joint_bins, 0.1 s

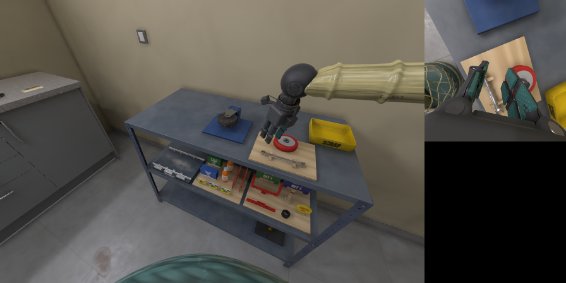R joints 125 38 70 119 102 72 33, 655 -54 105, 25 7 -97, 68 -73 12, 38. Torso joints 469. Camera 132 25 467, 73 23 -64, 30 -96 0

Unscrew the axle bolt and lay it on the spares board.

129 125 128 126 126 125 144 86 128
